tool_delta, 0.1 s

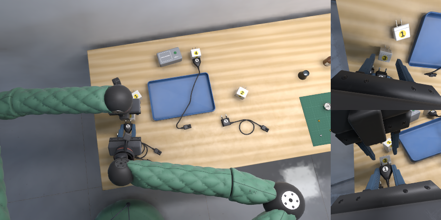R -142 970 139, -2 64 77, 100 0 3, 33. L -143 970 200, 0 100 0, 100 0 6, 58. Camera 1042, 0 98 21, 100 0 0

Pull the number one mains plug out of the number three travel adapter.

R511507506503500497487 L516506494500500487500
